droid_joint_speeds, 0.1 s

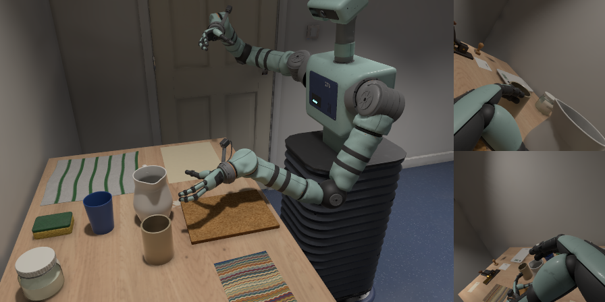R joints 63 76 -19 113 134 -56 80, 436 -124 429, -24 92 -32, 97 26 0, 81, tips 13 -10 103, 18 89 104, 3 90 105. L joints 26 7 -9 100 -27 -59 148, 632 217 119, 95 -29 -14, -29 -96 0, 81, tips 13 23 96, 18 -101 97, 3 -102 98. Torso joints 264. Camera 730 1022 624, -24 -86 -45, -96 27 0

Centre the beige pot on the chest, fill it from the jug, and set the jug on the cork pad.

[0.00, 0.00, 0.00, 0.00, 0.00, 0.00, 0.00, 0.00, 0.000, 0.000, 0.000, 0.000, 0.000, 0.000, 0.000, 0.000, 0.000, 0.27, -0.06, 0.04, -0.46, -0.18, 0.16, 0.13, 0.00, 0.000, 0.000, 0.000, 0.000, 0.000, 0.000, 0.000, 0.000, 0.000, 0.000]
